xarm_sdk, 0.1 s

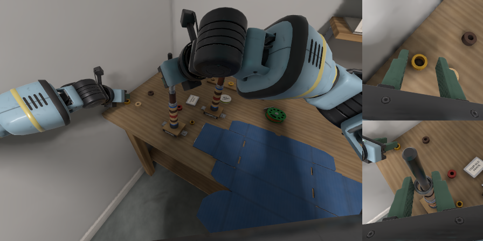R 561 -16 1040, 68 34 -65, 45 -89 1, 27. L 730 206 859, 75 -14 -64, -18 -98 0, 41. Base. Head -6 49. Camera 208 -8 1259, 66 -7 -75, -10 -99 0
right.set_servo_cartesian([560.5, -16.2, 1039.8, 179.1, -49.4, 27.4])
right.set_gripper_position(210)
left.set_servo_cartesian([729.9, 206.0, 859.5, 180.0, -49.9, -10.5])
left.set_gripper_position(315)
base.move(0.0, 0.0, 0.0)
head.move(-5.8, 48.7)

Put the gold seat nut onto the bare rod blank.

right.set_servo_cartesian([561.4, -17.4, 1036.8, 179.1, -49.4, 27.4])
right.set_gripper_position(179)
left.set_servo_cartesian([741.8, 203.8, 839.5, 180.0, -49.9, -10.6])
head.move(-5.8, 48.6)
